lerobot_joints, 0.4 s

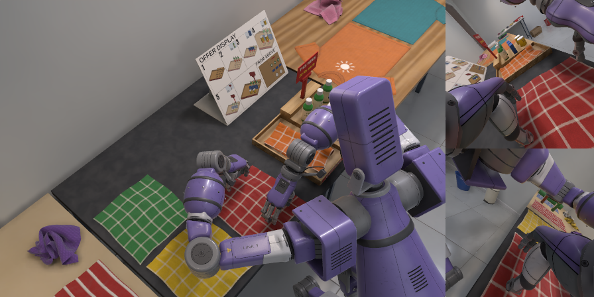R joints 143 6 -97 117 105 -41 -3, 278 174 60, 0 0 -100, -35 94 0, 70, tips 15 4 124, 21 89 125, 4 89 125, -12 90 122. L joints 109 76 -65 115 110 -69 -33, 457 234 60, -1 0 -100, -36 93 0, 70, tips 15 -4 124, 21 -89 126, 4 -89 125, -13 -89 122. Torso joints 273. Base. Camera -282 653 1256, 57 -29 -77, -48 -88 -3
{"right_j1.pos": 142.7, "right_j2.pos": 5.8, "right_j3.pos": -96.9, "right_j4.pos": 116.9, "right_j5.pos": 104.8, "right_j6.pos": -41.1, "right_j7.pos": -2.9, "right_grip.pos": 73, "right_thumb_x.pos": 15.3, "right_thumb_y.pos": 4.2, "right_thumb_z.pos": 124.1, "right_index_x.pos": 21.2, "right_index_y.pos": 89.4, "right_index_z.pos": 125.4, "right_middle_x.pos": 4.0, "right_middle_y.pos": 89.5, "right_middle_z.pos": 125.1, "right_ring_x.pos": -12.3, "right_ring_y.pos": 89.9, "right_ring_z.pos": 121.6, "left_j1.pos": 109.4, "left_j2.pos": 75.7, "left_j3.pos": -64.6, "left_j4.pos": 114.6, "left_j5.pos": 110.0, "left_j6.pos": -68.8, "left_j7.pos": -32.9, "left_grip.pos": 73, "left_thumb_x.pos": 15.0, "left_thumb_y.pos": -3.9, "left_thumb_z.pos": 124.1, "left_index_x.pos": 20.9, "left_index_y.pos": -89.4, "left_index_z.pos": 125.7, "left_middle_x.pos": 4.1, "left_middle_y.pos": -89.5, "left_middle_z.pos": 125.3, "left_ring_x.pos": -12.6, "left_ring_y.pos": -89.4, "left_ring_z.pos": 122.0, "t1.pos": 273.3, "forward.pos": 0.0, "left.pos": 0.0, "turn_left.pos": 0.0}

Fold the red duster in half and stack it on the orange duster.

{"right_j1.pos": 142.4, "right_j2.pos": 5.1, "right_j3.pos": -97.1, "right_j4.pos": 116.5, "right_j5.pos": 104.3, "right_j6.pos": -40.9, "right_j7.pos": -3.0, "right_grip.pos": 73, "right_thumb_x.pos": 15.3, "right_thumb_y.pos": 4.1, "right_thumb_z.pos": 124.0, "right_index_x.pos": 21.2, "right_index_y.pos": 89.6, "right_index_z.pos": 125.3, "right_middle_x.pos": 4.0, "right_middle_y.pos": 89.6, "right_middle_z.pos": 125.1, "right_ring_x.pos": -12.3, "right_ring_y.pos": 90.1, "right_ring_z.pos": 121.6, "left_j1.pos": 108.9, "left_j2.pos": 76.3, "left_j3.pos": -64.7, "left_j4.pos": 114.7, "left_j5.pos": 110.1, "left_j6.pos": -68.5, "left_j7.pos": -33.6, "left_grip.pos": 73, "left_thumb_x.pos": 15.1, "left_thumb_y.pos": -4.6, "left_thumb_z.pos": 124.1, "left_index_x.pos": 20.9, "left_index_y.pos": -88.8, "left_index_z.pos": 125.6, "left_middle_x.pos": 4.0, "left_middle_y.pos": -89.1, "left_middle_z.pos": 125.6, "left_ring_x.pos": -12.5, "left_ring_y.pos": -88.9, "left_ring_z.pos": 122.0, "t1.pos": 273.3, "forward.pos": 0.0, "left.pos": 0.0, "turn_left.pos": 0.0}
